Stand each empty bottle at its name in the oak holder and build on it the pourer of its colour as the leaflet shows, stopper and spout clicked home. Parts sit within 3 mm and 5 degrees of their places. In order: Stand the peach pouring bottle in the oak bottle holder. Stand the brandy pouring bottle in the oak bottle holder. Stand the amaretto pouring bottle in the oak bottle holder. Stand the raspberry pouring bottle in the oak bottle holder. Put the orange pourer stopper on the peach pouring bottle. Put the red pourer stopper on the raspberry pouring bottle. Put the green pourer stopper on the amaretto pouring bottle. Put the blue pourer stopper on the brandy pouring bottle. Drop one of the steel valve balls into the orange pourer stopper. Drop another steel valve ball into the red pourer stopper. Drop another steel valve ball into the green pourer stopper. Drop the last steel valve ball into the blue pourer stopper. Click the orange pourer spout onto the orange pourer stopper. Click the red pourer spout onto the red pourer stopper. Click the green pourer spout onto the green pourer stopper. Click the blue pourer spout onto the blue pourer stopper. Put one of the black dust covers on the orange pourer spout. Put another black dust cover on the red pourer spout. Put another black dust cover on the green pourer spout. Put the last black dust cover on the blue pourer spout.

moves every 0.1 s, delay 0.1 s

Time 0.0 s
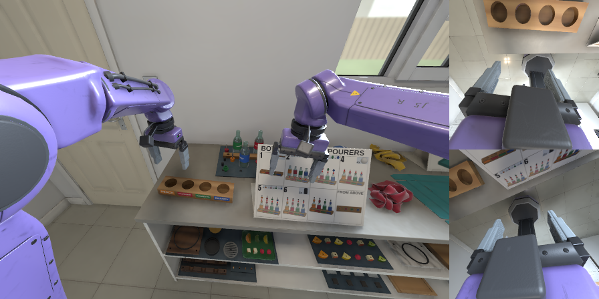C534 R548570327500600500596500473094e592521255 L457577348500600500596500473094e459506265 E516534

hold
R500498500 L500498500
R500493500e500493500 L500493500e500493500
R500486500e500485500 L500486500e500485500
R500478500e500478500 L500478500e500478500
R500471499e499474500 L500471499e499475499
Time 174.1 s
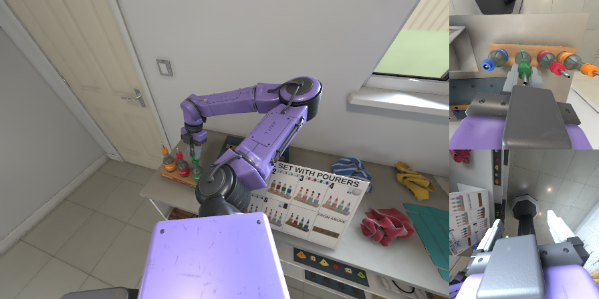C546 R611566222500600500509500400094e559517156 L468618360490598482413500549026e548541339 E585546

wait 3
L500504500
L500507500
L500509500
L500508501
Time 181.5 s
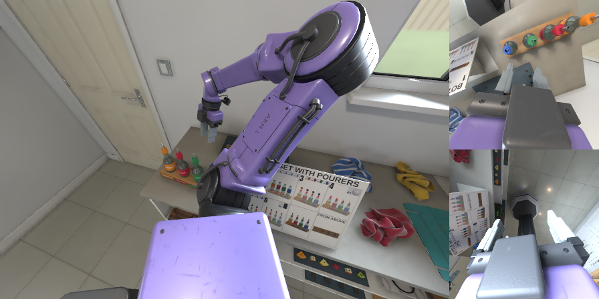C546 R611566222500600500509500400094e559517156 L487598367482598489444499583043e538510308 E585546

L534502513500523499500
L534504513500523500500
L534505514500524500500
L534506514500524500500
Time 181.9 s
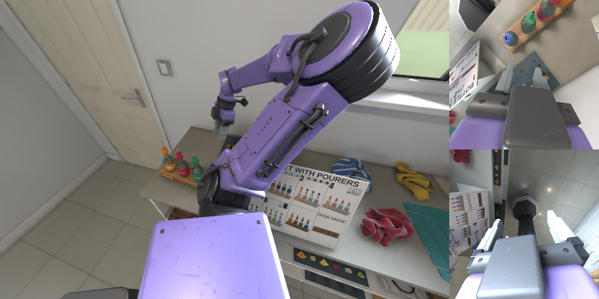C546 R611566222500600500509500400094e559517156 L499598372480598494469500595043e540510305 E585546

L534507513500524499500
L534508513500523499500
L534508513500523499500
L534509513500523500500
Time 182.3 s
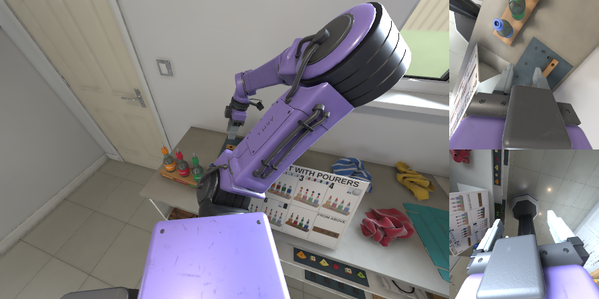C546 R611566222500600500509500400094e559517156 L511601377479598500498500600043e540511304 E585546

L534509514500524500500
L535510514500524499500
L535510514500524499500
L534511513500523499500
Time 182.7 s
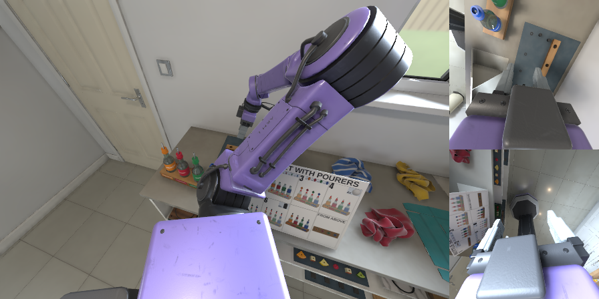C546 R611566222500600500509500400094e559517156 L523604382480598505527500596043e541511305 E585546

L534511513501523500500
L535511513501523499500
L535512513500524499500
L535512513500524499500
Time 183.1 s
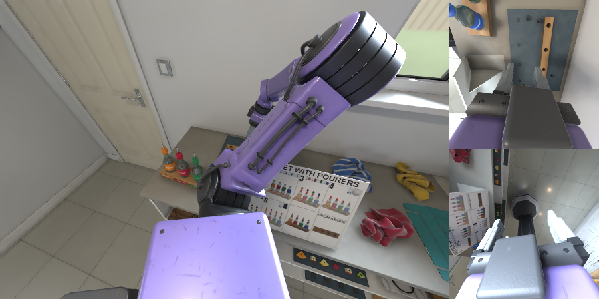C546 R611566222500600500509500400094e559517156 L535608387482598511553500585043e542513308 E585546

L535512513500524500500
L535513513500523500500
L535513513501523500500
L535514513501524499500
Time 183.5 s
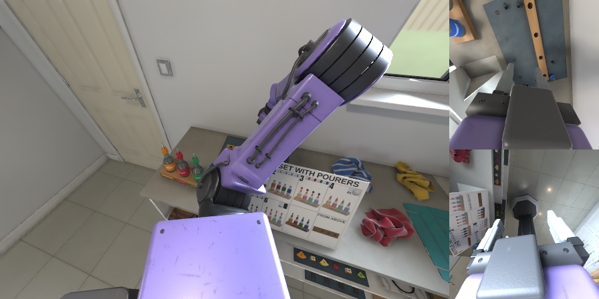C546 R611566222500600500509500400094e559517156 L549613392486598516577501563043e543515313 E585546

L536514513500524499500
L536515513500524499500
L535516513500523500500
L535517513500523500500
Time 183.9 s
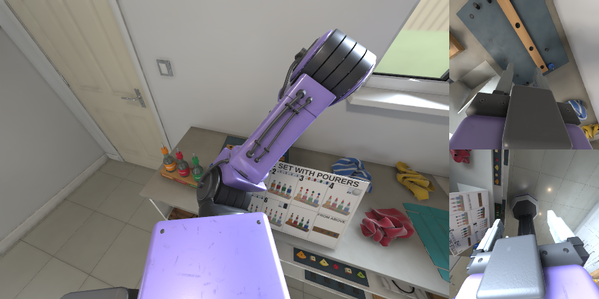C546 R611566222500600500509500400094e559517156 L560618396491598519591500542043e544519319 E585546

L535517512500524500500
L536518512501524499500
L535520512501524499500
L535522512501523499500
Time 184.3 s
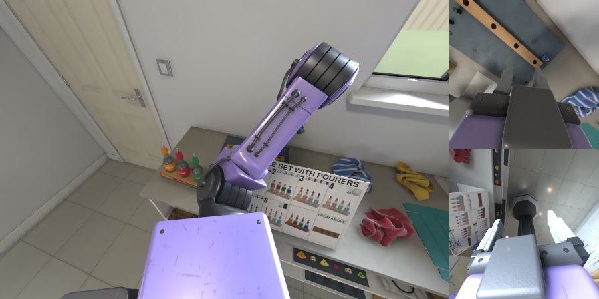C546 R611566222500600500509500400094e559517156 L572624400497598520599500514043e546525326 E585546

L535525512500523500500
L535531512500524500500
L534536512500523499500
L528539510500519499500
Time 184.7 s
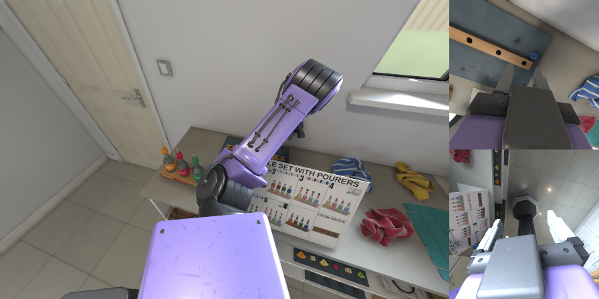C546 R611566222500600500509500400094e559517156 L585634404502598520599501485043e548535334 E585546

L520539507500513499500
L511534504501507499500
L504526501
L501515500
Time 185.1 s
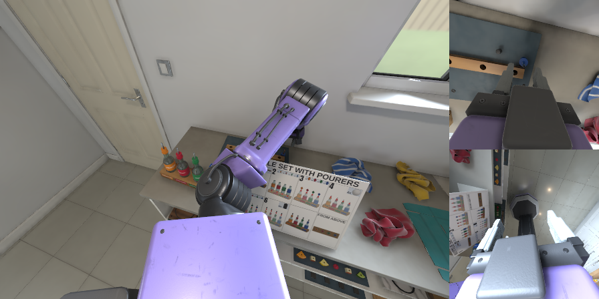C546 R611566222500600500509500400094e559517156 L592647407506598520596500470043e550545339 E585546

L500508499500500500500
hold
hold
hold
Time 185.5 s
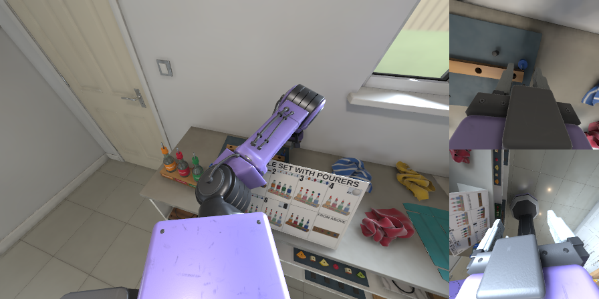C546 R611566222500600500509500400094e559517156 L592650407506598520595500470043e551546339 E585546

hold
L499510500
L499521500
L499534500
L499539500
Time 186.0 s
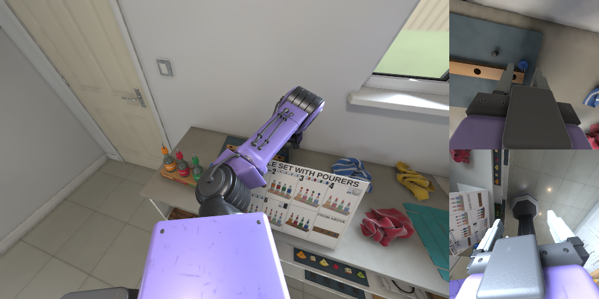C546 R611566222500600500509500400094e559517157 L592656407506598520595500470043e552551341 E585546

L499536500
L499527500
L500516500
L500508500
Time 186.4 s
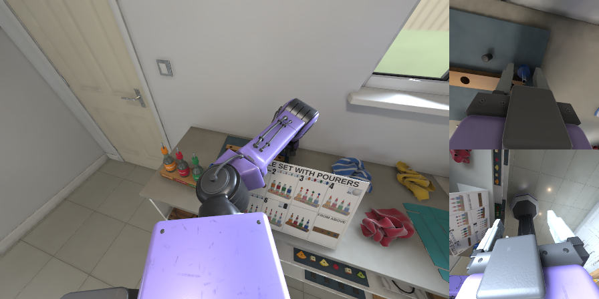C546 R611566222500600500509500400094e559517156 L591666407506598520595500470043e553559342 E585546

hold
L500502499
hold
hold
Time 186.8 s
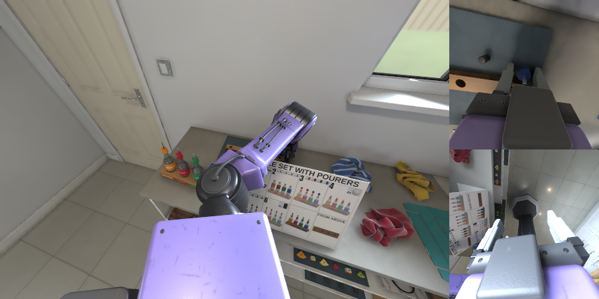C546 R611566222500600500509500400094e559517156 L592668407506598520595500470043e553560342 E585546

hold
L500499500500500500460
L500499500500500500460
L500499500500500500474
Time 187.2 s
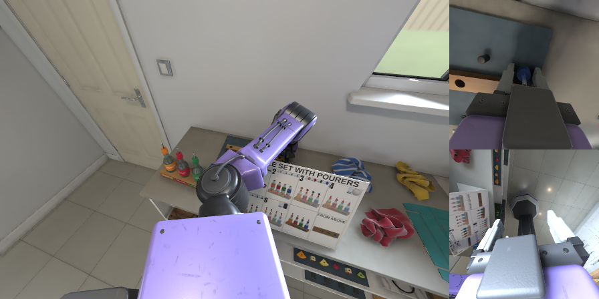C546 R611566222500600500509500400094e559517156 L592668407506598520595500470025e553560342 E585546

hold
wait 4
L498489500500501500500
L495477499500502500500
L486465498500505500500e491463497
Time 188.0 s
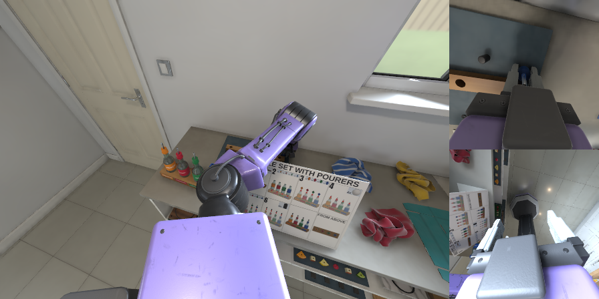C546 R611566222500600500509500400094e559517156 L591666407506598520595500470025e552556342 E585546

L474459495500509500500e483453498
L460459494500514500500
L450463492499518500500
L444469490499520501500
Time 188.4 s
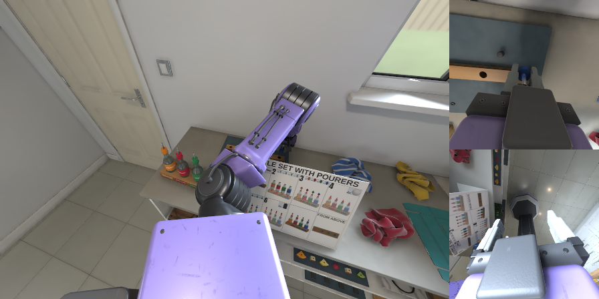C546 R611566222500600500509500400094e559517157 L579650405510598519590500456025e543539343 E585546

L442473488499521501500
L441475486500522501500
L441476484500522501500
L442476481499523501500e446469494
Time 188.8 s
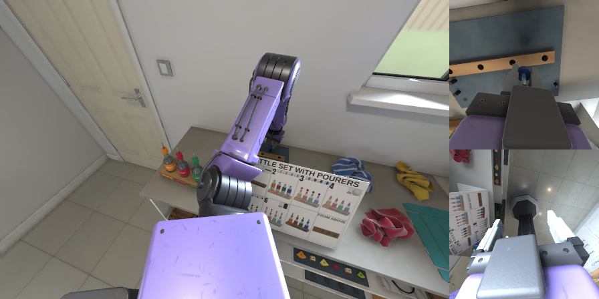C546 R611566222500600500509500400094e559517156 L559641401514598516575500434025e524524343 E585546

L442476479499523501500e453471487
L443476477499523501500e468471478
L444476475500523500500e485472470
L446476472500523500500e497474466
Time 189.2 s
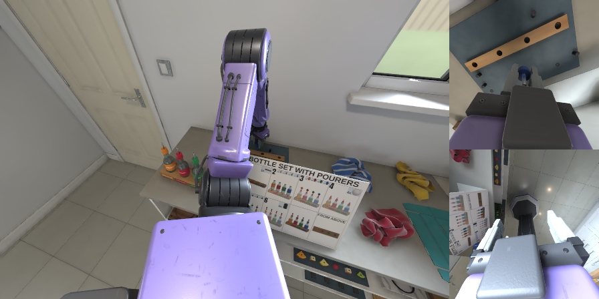C546 R611566222500600500509500400094e559517156 L540633393518598511554500416025e511514337 E585546

L448475470500523500500e503477464
L449475468500522501500e504480465
L450475466500523501500e504482466
L450477464499523500500e504485467
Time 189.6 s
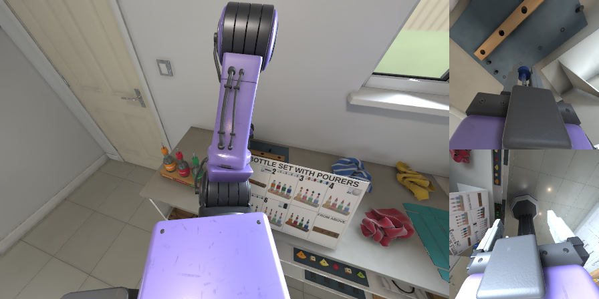C546 R611566222500600500509500400094e559517156 L524625384520598507533500406025e511506324 E585546

L451478461499523500500e507488468
L452479459499523500500e511491470
L454479457500523501500e517493472
L455482456500523501500e521497478
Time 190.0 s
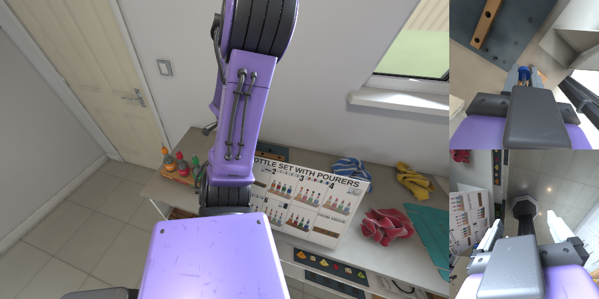C546 R611566222500600500509500400094e559517156 L505617368522598501503500400025e514502313 E585546

L456485456500522501500e524501485
L462494461499520500500e523506498
L470503469499516500500e521509509
L482512482499510501500e518511518
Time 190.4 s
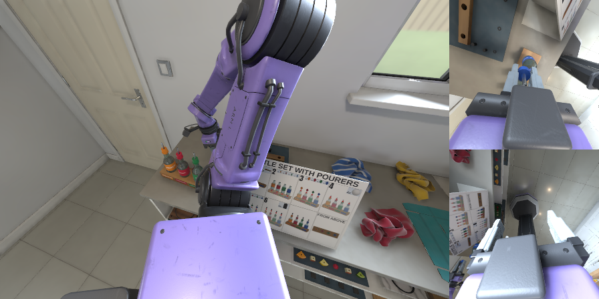C546 R611566222500600500509500400094e559517157 L492613356522598497481501402025e521503311 E585546

L491515492e515511521
L497513498e509508516
Le504505509
hold
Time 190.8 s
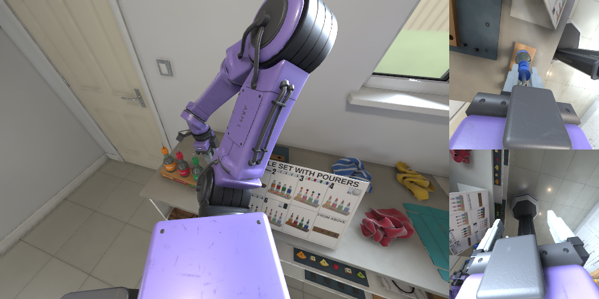C546 R611566222500600500509500400094e559517156 L489618352520598494475500403025e524506316 E585546

L499500499
hold
hold
hold
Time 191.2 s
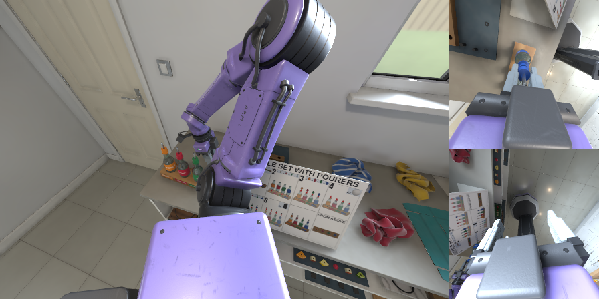C546 R611566222500600500509500400094e559517156 L489618352520598495475500403025e524506317 E585546

hold
L500500500
hold
hold
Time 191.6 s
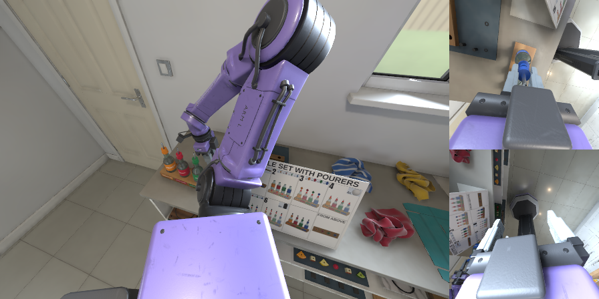C546 R611566222500600500509500400094e559517156 L489618352520598494475500403025e524506317 E585546

L501504500
L501508499
L501510499
L501509499
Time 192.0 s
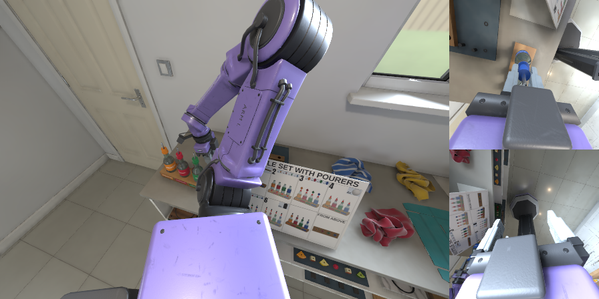C546 R611566222500600500509500400094e559517156 L489621352520598494475500403025e523507318 E585546

L500507500
L500506500
L500504500
L500503500
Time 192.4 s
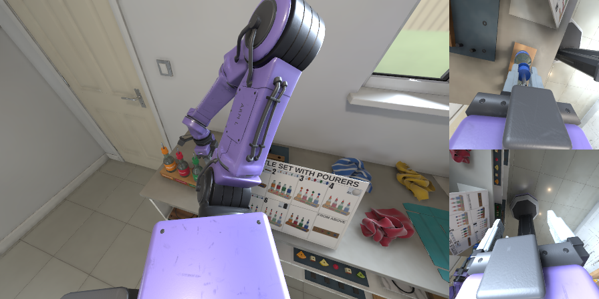C546 R611566222500600500509500400094e559517156 L489623352520598494475500403025e522507320 E585546

hold
hold
hold
L500503500
L500506500
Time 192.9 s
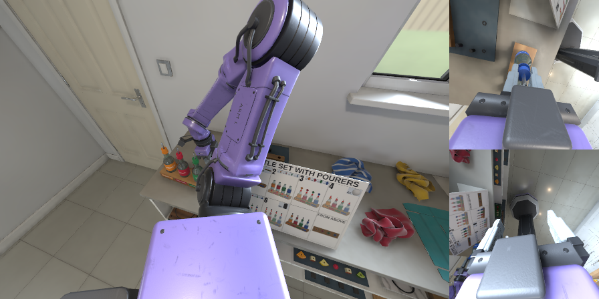C546 R611566222500600500509500400094e559517156 L489623352520598494475500403025e522507320 E585546

L500509500
L500511500
L500511500e499505511
L500512499e502507512
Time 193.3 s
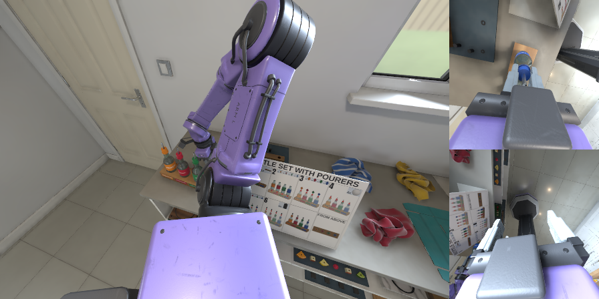C546 R611566222500600500509500400094e559517157 L489626352520598495475500403025e521508323 E585546

Le502507511
hold
hold
hold
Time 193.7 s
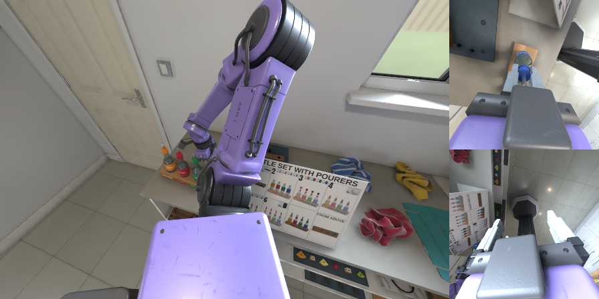C546 R611566222500600500509500400094e559517157 L489627353520598495475500403026e522509325 E585546

hold
L500505500
L501500500
L500497500
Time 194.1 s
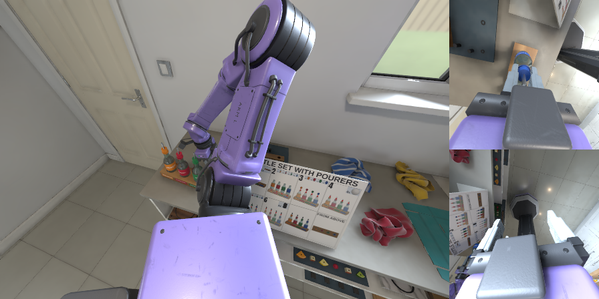C546 R611566222500600500509500400094e559517156 L489626352520598495475500403025e522508324 E585546

L500495500
hold
L500496499
hold
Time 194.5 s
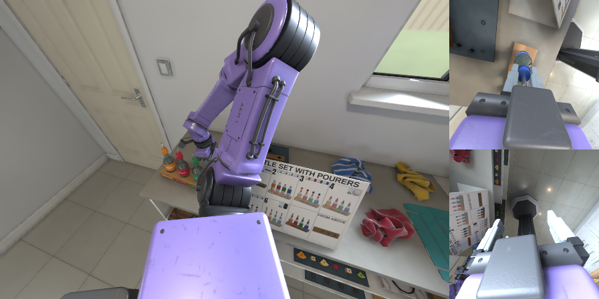C546 R611566222500600500509500400094e559517157 L489625352520598495475500403025e523508323 E585546

hold
hold
L500502500
L500503499
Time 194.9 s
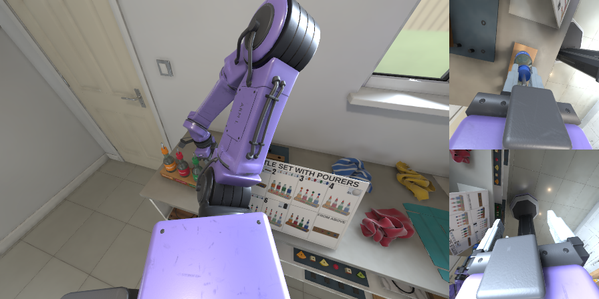C546 R611566222500600500509500400094e559517156 L489626352520598494475500403025e523508322 E585546

L500503499
hold
hold
hold
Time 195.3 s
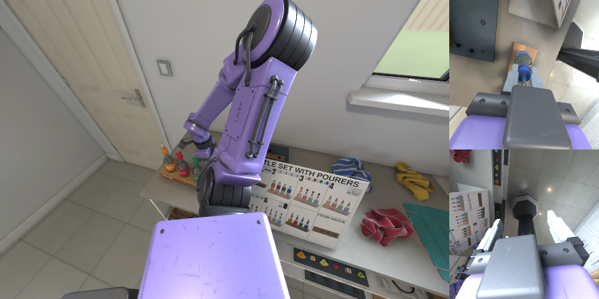C546 R611566222500600500509500400094e559517156 L489626352520598495475500403025e522508323 E585546

L500499500500500500517
hold
hold
hold
hold
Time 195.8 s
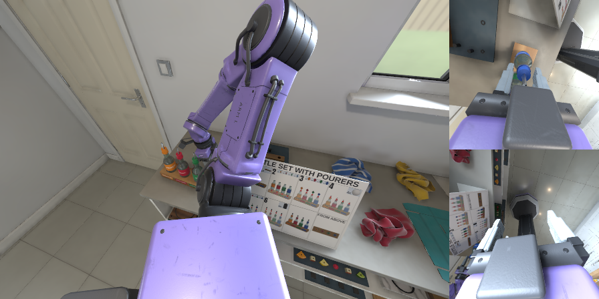C546 R611566222500600500509500400094e559517156 L489626352520598495475500403042e522508323 E585546

hold
L500489500
L500477499e512496481
L500460499e518494469
L501451500e520495463
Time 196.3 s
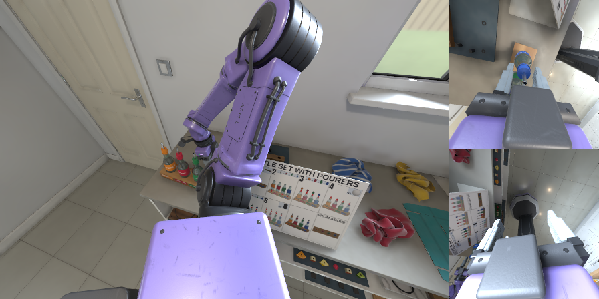C546 R611566222500600500509500400094e559517156 L489621352520598495475500403042e526507317 E585546

L509451505500501500500e519496462
L519460511500502501500e518500467
L533481520500504502500e517503480
L545501527500505502500e517507493
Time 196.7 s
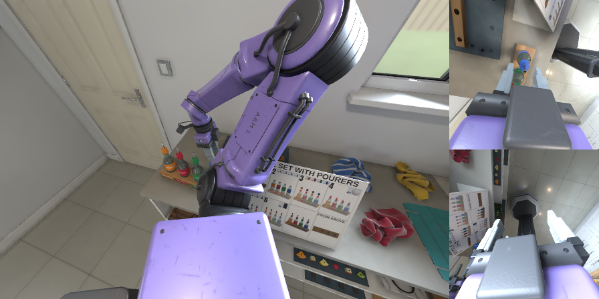C546 R611566222500600500509500400094e559517157 L495605356519598495473500404042e533507306 E585546

L552516530500505503500e517510503
L554523530501505503500e517512507
L555525527502505503500e518513509
L555527524502505502500e519514510
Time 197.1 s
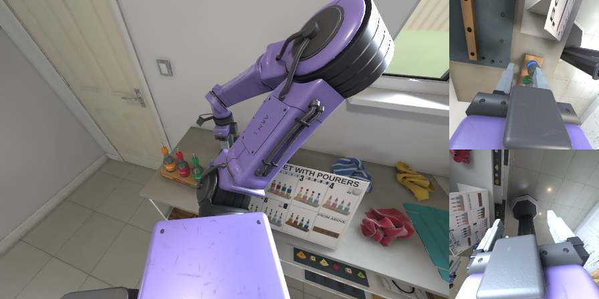C546 R611566222500600500509500400094e559517156 L513611365514599494467499406042e539510307 E585546

L556527521502505502500e520516509
L556529518502505502500e521518508
L557530515502505502500e522519506
L558530511502505502500e522521504
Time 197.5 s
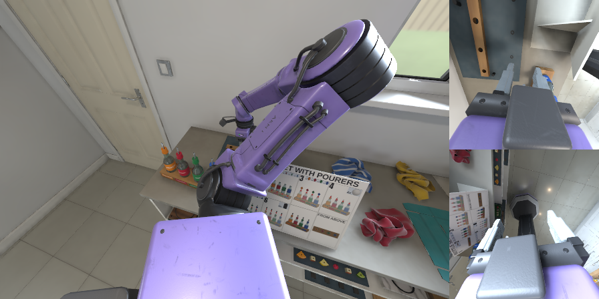C546 R611566222500600500509500400094e559517156 L530620372510599495462499408042e547517310 E585546

L559530507502505502500e523522501
L558530504502505503500e523524499
L558531500502505503500e523525497
L558532498502505502500e523527496
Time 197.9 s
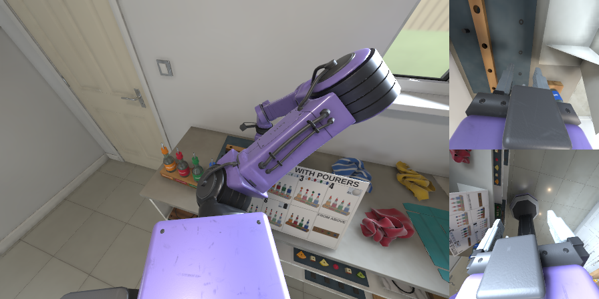C546 R611566222500600500509500400094e559517156 L550631374506600496456499410042e555525310 E585546

L558532495502505502500e523528494
L557533493502505502500e522530494
L556535491502505502500e521532494
L553536490502505502500e519533495
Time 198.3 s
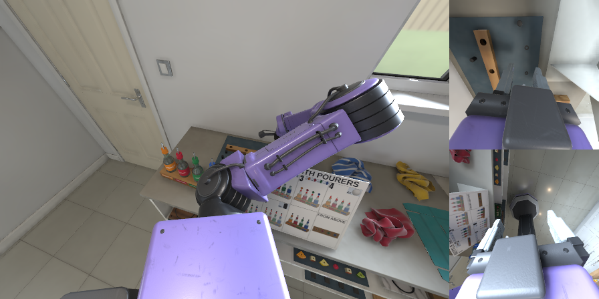C546 R611566222500600500509500400094e559517156 L570642372502600498451499413042e563536308 E585546

L544536492502504501500e516532497
L533534494e513530500
L519529497501501500500e509524502
L509523499
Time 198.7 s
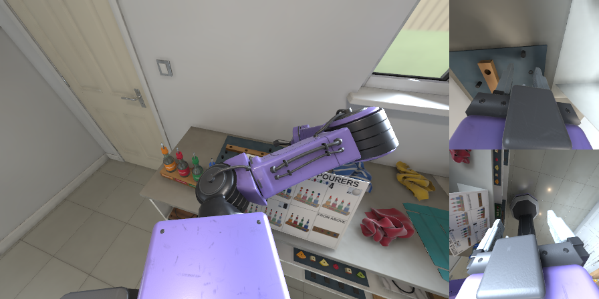C546 R611566222500600500509500400094e559517156 L584654370500600499447499415042e568547308 E585546

L503515500
L501507500
hold
hold
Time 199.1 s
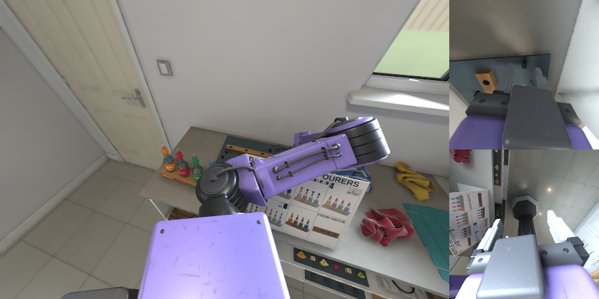C546 R611566222500600500509500400094e559517156 L586659369500600500447500415042e569549308 E585546

L499509499500500500488
L499518499
L499522499
L500519500
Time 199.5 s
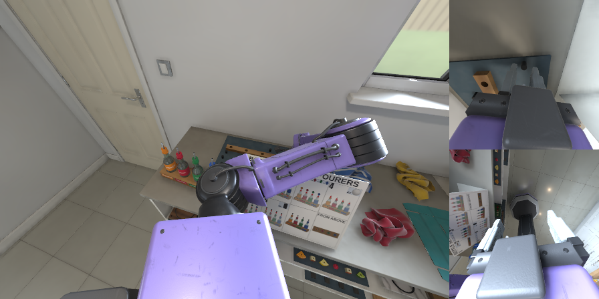C546 R611566222500600500509500400094e559517156 L586664369500600500447499415030e569552310 E585546

L500513500
L500508500
hold
hold
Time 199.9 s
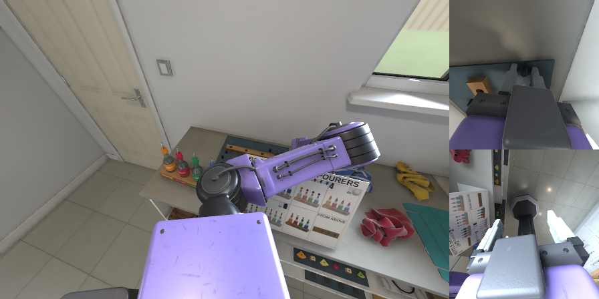C546 R611566222500600500509500400094e559517156 L585668369500600500447499415030e569554311 E585546

hold
L500500500500500500470
hold
hold
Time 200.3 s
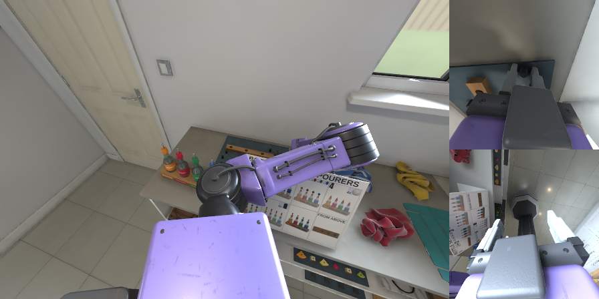C546 R611566222500600500509500400094e559517156 L586668369500600500447500415013e569554311 E585546

hold
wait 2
L496490500500499499500
L490480500500497499500e497484494
L477471501500492500500
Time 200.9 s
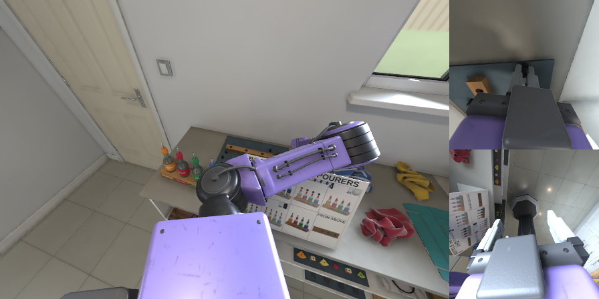C546 R611566222500600500509500400094e559517156 L583664369501600500449500414013e569552310 E585546

L463469501500488501500
L451468502500483501500
L445470502500481500500e487469500
L441472503500480500500e487472501
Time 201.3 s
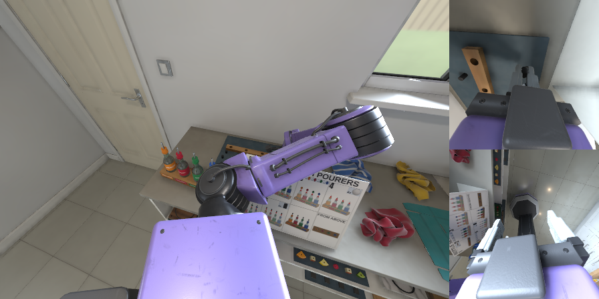C546 R611566222500600500509500400094e559517157 L567653370501600500467501406013e565541309 E585546

L440473503500480500500e486475503
L440474502499479501500e485477505
L440474502499479501500e485479506
L439475502499479501500e485481507
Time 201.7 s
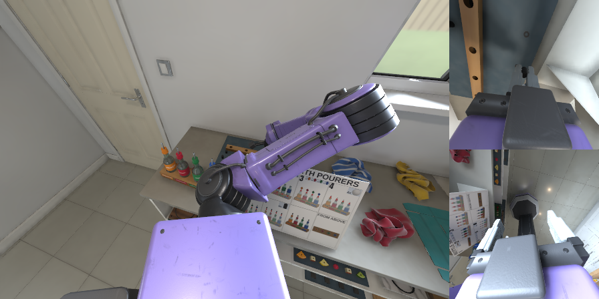C546 R611566222500600500509500400094e559517156 L546643371501600500491500400013e560532311 E585546

L438475503500479501500e485483509
L438476503500479501500e485485510
L439476502500479501500e485487512
L439477502500479500500e485489514
